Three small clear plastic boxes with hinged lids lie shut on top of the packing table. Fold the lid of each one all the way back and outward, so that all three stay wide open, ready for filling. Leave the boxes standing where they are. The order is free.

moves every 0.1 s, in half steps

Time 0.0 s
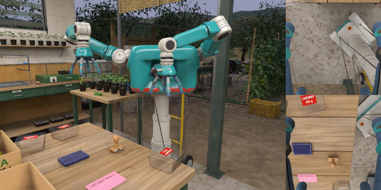C513 R430525510500600500600500500126t500427623i572500623m500572623r428500623e397475575 L532546480500600500400500499126t500573623i573500623m500427623r427500623e598472504

R501498502t500501500i501500499m500501499r499500499 L501498502
Rt500504500i510500495m500514493r490500495
Rt500522505m500519489
Rt500535506m500518488
Rt500536503m500514489
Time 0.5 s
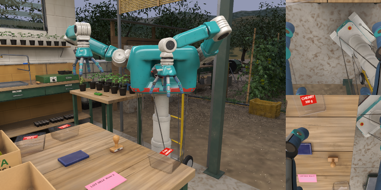C513 R430525510500600500600500500126t500447628i581500619m500588615r419500619e397475575 L532546480500600500400500499126t500573623i573500623m500427623r427500623e598472504

Rt500538495
Rt500538489
Rt500535485
Rt500531480
Rt500526475
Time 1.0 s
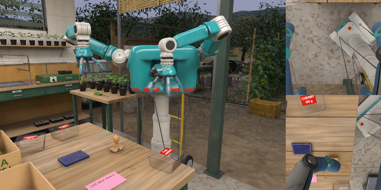C513 R430525510500600500600500500079t500503613i582500618m500596608r418500618e397475575 L532546480500600500400500499126t500573623i573500623m500427623r427500623e598472504

Rt500519475
hold
hold
hold
hold
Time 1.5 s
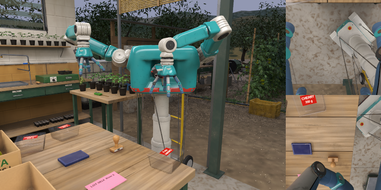C513 R430525510500600500600500500061t500522589i582500618m500596608r418500618e397475575 L532546480500600500400500499126t500573623i573500623m500427623r427500623e598472504

R500496503
hold
R500496503
Rt500500499
hold
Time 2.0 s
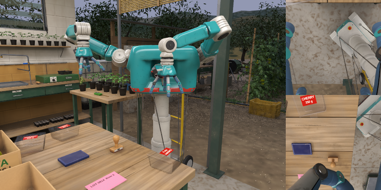C513 R430525511500600500600500500061t500522588i582500618m500596608r418500618e398474576 L532546480500600500400500499126t500573623i573500623m500427623r427500623e598472504

Rt500500498
hold
Lt500507497i507500497m500493497r493500497
Rt500500499 Lt500518490i518500490m500482490r482500490
Lt500526482i527500481m500473481r473500481
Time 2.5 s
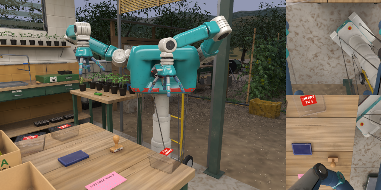C513 R430525511500600500600500500061t500522587i582500618m500596608r418500618e398474576 L532546480500600500400500499126t500580620i579500620m500421620r421500620e598472504

Lt500524480i526500479m500474479r474500479
Lt500516485
hold
hold
hold
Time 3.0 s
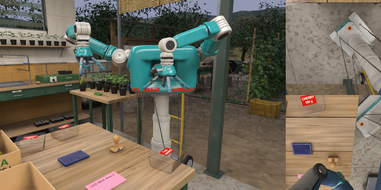C513 R430525511500600500600500500061t500522586i582500618m500596608r418500618e398474576 L532546480500600500400500499126t500604601i604500601m500396601r396500601e598472504

hold
R504498502500500497500
R514502502500498493500
R526508501499498486500
R538512502499498476500
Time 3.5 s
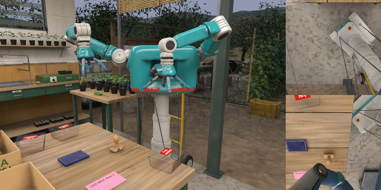C513 R434526511508600500600492501061t500522586i582500618m500596608r418500618e397474576 L532546480500600500400500499126t500604600i604500601m500396601r396500601e598472504

R550514500501498467500
R562512499500500460500
R569510496498504454500
R573504491498510450500
R574498486495516446500
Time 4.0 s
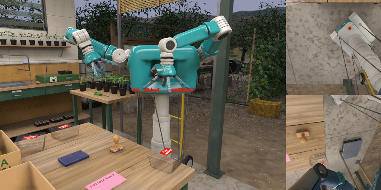C513 R451529509543590499590457499061t500522586i582500618m500596608r418500618e397475576 L532546480500600500400500499126t500604600i604500601m500396601r396500601e598472504

R569490476494526445500
R558484465494534445500
R542482452494544445500
R522486442497554448500
R496494434500562456500
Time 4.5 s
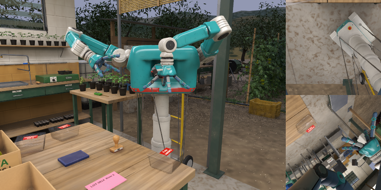C513 R465525496577554468547416473061t500522586i582500618m500596608r418500618e397475577 L532546480500600500400500499126t500605600i604500601m500396601r396500601e598472504

R471506430504570465500
R445524436508576474500
R422544448514580482500
R405564468523580491500
R395580493530578497500
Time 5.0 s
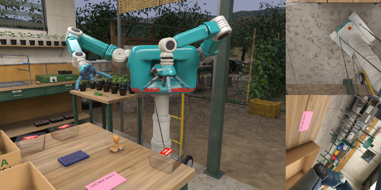C513 R445537481546550427500418443061t500522586i582500618m500596608r418500618e397475578 L532546480500600500400500499126t500605599i604500601m500396601r396500601e598472504

R394592518537572503500e502496503
R398596543543566508500e501498504
R407594566549560509500e501500504 L498496501
R421588585549554509500e499500506
R437578596549546509500e499500506
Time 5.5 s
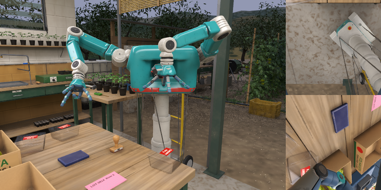C513 R419564497501581441466445424061t500522586i582500618m500596608r418500618e397474580 L532546480500600500400500499126t500605599i604500601m500396601r396500601e598472504

R449564597546538508500e500502503
R464552593545530507500e500502503
R476538582538524504500e500502503
R485526568530518503500e498502501
R491514549521512502500
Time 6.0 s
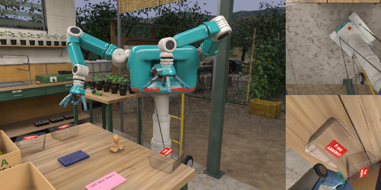C513 R410576519487596474449471419061t500522586i582500618m500596608r418500618e397474581 L532546480499600500400499499126t500605599i604500601m500396601r396500601e598472504

R495508531513508501500
hold
R500498503
hold
hold
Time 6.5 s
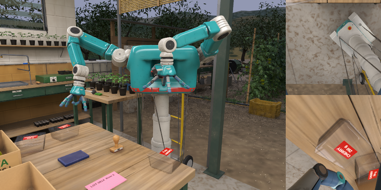C513 R410577522486597478447474420061t500522586i582500618m500596608r418500618e397474581 L532546480500600500400500499126t500605599i604500601m500396601r396500601e598472504

R490520493488500511500 L504496492499498518500t500495505i494500506m500506506r506500506
R481544481474500519500 L507496482496498535500t500488510i488500510m500512510r512500510
R483552477468500521500 L512496476496498542500t500490508i490500508m500510508r510500508
R481552477470500520500 L511496475497498547500i496500502m500504502r504500502
R482550479478500514500 L509496476496496548500i501500498m500499498r499500498
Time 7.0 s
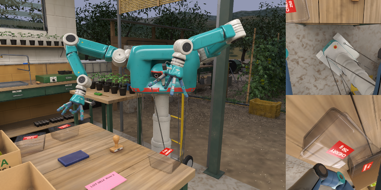C513 R405590516472586458452449428061t500522586i582500618m500596608r418500618e393485576 L534546475465594496406465497126t500591613i590500613m500410613r410500613e615476502

R486546481488498507500 L508496477496496548500t500503496
R491540484495498504500 L509496476497498550500i513500487m500487487r487500487
R494532492 L509498476497498550500t500497502i501500499m500499499r499500499
R498528497 L509498476496498548500t500500499i509500491m500491491r491500491
R500526500 L507496475496496548500t500497502i499500500m500501500r501500500
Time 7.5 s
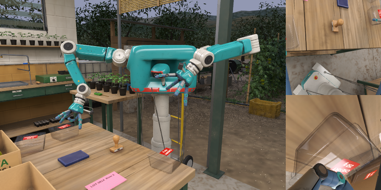C513 R403600513470584455454446430061t500522586i582500618m500596608r418500618e391497572 L535545467428569491431427498126t500592610i594500611m500406611r406500611e636492503

R498516501 L507496475497496547500t500497502i501500498m500499498r499500498
L508498474497498547500i500500499m500500499r500500499
L508498474496498548500i501500498m500499498r499500498
R501498502 L507498475497496550500i502500497m500498497r498500497
L507498475497496550500t500491505i504500497m500496497r496500497
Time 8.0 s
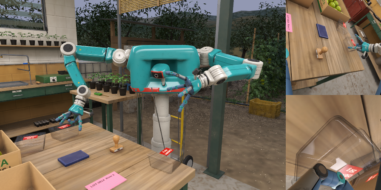C513 R403602513470584455454446430061t500522586i582500618m500596608r418500618e390499571 L537544460405530487470405499126t500588613i590500614m500410614r410500614e645522509

L507498475494498549500t500499500i514500486m500486486r486500486
L507498475494498549500t500501499i506500494m500494494r494500494
L507498475496496548500i498500500m500502500r502500500
L507498475496496548500i496500502m500504502r504500502
L507498475496496548500t500501500i499500500m500501500r501500500
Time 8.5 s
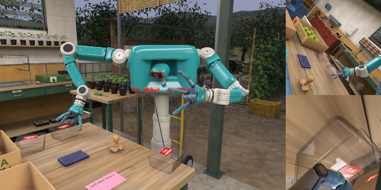C513 R403602513470584455454446430061t500522586i582500618m500596608r418500618e390499571 L539543453402489484510401503126t500588613i591500613m500409613r409500613e635554519

L504498482496498535500i502500497m500498497r498500497
L501498494498498514500i503500496m500497496r497500496
Rt500499497 Li503500496m500497496r497500496
Rt500497498 Lt500488507i501500500m500499500r499500500
Rt500499497 Lt500473511i480500511m500520511r520500511
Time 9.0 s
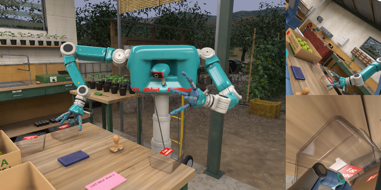C513 R403602513470584455454446430062t500521584i582500618m500596608r418500618e390499571 L539543451405474483525403505126t500586615i590500614m500410614r410500614e627560522

Rt500501500 Lt500502499i511500490m500489490r489500490
Rt500500498 Li505500495m500495495r495500495
L500496503t500513494i503500497m500497497r497500497
Rt500500501 Lt500504498i495500502m500505502r505500502
Lt500502498i498500500m500502500r502500500
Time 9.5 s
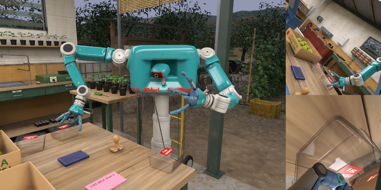C513 R403602513470584455454446430062t500521582i582500618m500596608r418500618e390499571 L539543451405474483525403505126t500586615i588500614m500412614r412500614e627560522

hold
Rt500501502 L500496500t500502498
Rt500499498i492500504r508500504
Rt500499499i489500505r511500505
Rt500500501i479500508r521500508
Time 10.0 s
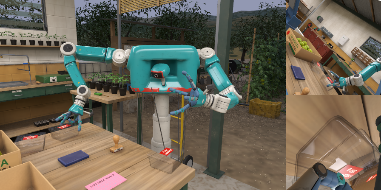C513 R403602513470584455454446430062t500521583i577500621m500596608r423500621e390499571 L539542451405474483525403504126t500588613i588500613m500412613r412500613e627560522

Rt500500499i478500507r522500507
Rt500498496i478500505r522500505
Rt500498496i478500503r522500503
Rt500500501i478500503r522500503
Ri478500502r522500502
